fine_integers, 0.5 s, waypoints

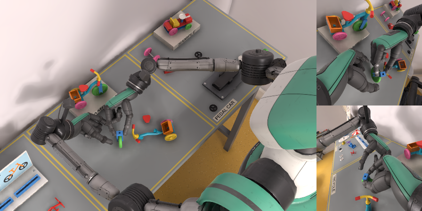R 490 134 64, -61 54 -57, 68 73 -2, 8, tips 16 29 124, 16 59 126, 7 45 65, -10 43 57, -21 41 52. L 515 153 51, -77 -45 -45, -64 61 47, 49, tips 15 -3 124, 15 -90 126, 6 -43 74, -10 -40 66, -21 -39 59. Base. Camera 35 566 1277, 30 -41 -86, -74 -67 6
49015,13383,6362,-8172,-20536,-3933,846,1550,2860,12412,1559,5916,12575,663,4496,6453,-991,4281,5668,-2149,4116,5156,51454,15279,5113,10548,-17473,-111,4870,1495,-284,12450,1485,-8971,12560,638,-4336,7423,-968,-4039,6586,-2144,-3901,5918,0,0,0

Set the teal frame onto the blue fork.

49017,13379,6364,-8172,-20536,-3933,0,1589,3634,12216,1645,5089,12316,659,4499,6470,-1000,4300,5633,-2087,4039,5228,51307,19305,10408,11890,-16511,383,3534,1496,-1250,12450,1486,-8056,12560,638,-4413,7357,-969,-4039,6600,-2123,-3903,5924,-4,5,-1
